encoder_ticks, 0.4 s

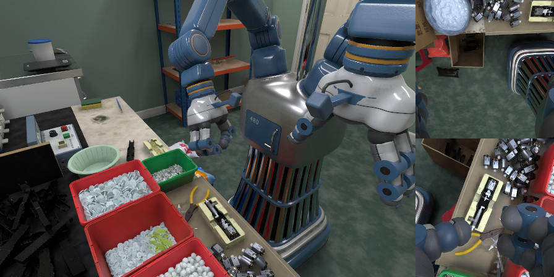R joints -30 62 -5 70 19 45 -4, 527 194 210, -1 49 -87, 95 28 15, 23, tips 0 -23 106, 15 23 108, -15 23 108. L joints 17 30 -8 70 -15 73 70, 500 440 321, 0 0 -100, 0 -100 0, 115, tips 0 72 116, 15 -71 117, -15 -71 117. Torso joints 135. Camera 795 560 510, -47 -71 -52, -83 55 -1
1702,2755,1988,2850,2260,2562,2008,23,0,-23,106,15,23,108,-15,23,108,2241,2390,1956,2842,1877,2875,2842,115,0,72,116,15,-71,117,-15,-71,117,135

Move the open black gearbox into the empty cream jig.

1658,2851,1964,2695,2297,2594,2093,28,0,-25,108,15,24,110,-15,24,110,2241,2390,1956,2843,1877,2875,2843,115,0,72,116,15,-71,117,-15,-71,117,135
